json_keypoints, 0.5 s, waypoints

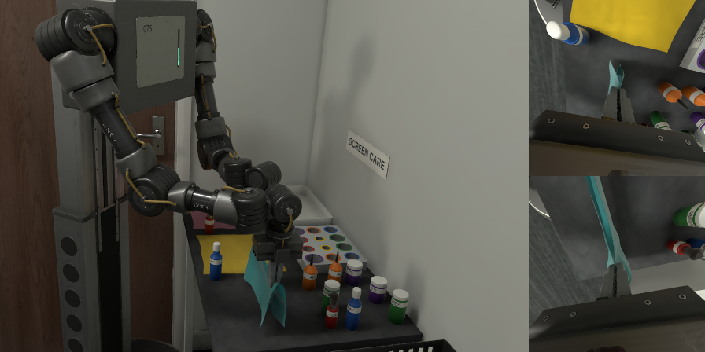R 540 -121 133, -1 1 -100, 80 61 0, 3. L 436 15 132, 0 0 -100, 80 60 0, 3. Base. Camera 894 -1133 797, -35 87 -34, 92 39 7
{"right": {"points": [540.6, -121.7, 253.0, 530.5, -128.0, 133.1, 548.6, -114.2, 133.0]}, "left": {"points": [435.7, 15.0, 252.0, 445.0, 22.2, 132.0, 426.7, 8.5, 132.0]}, "base": [0.0, 0.0, 0.000]}

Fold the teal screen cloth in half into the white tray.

{"right": {"points": [540.6, -121.7, 253.2, 531.3, -127.4, 133.2, 547.8, -114.8, 133.1]}, "left": {"points": [435.6, 15.1, 252.1, 443.9, 21.4, 132.1, 427.7, 9.3, 132.0]}}
